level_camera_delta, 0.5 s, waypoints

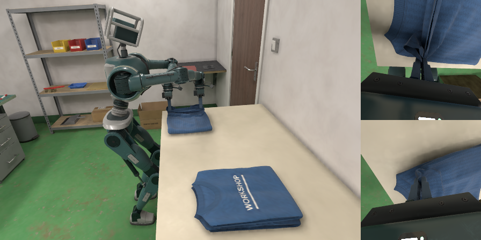R 109 601 1427, 2 97 -24, 4 -24 -97, 6. L -107 601 1413, 2 97 -23, 2 -23 -97, 4. Base. Camera 1467, -2 44 90, 100 6 0

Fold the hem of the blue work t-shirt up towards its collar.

R500528518495500499501 L499527517494500499502 B500500500
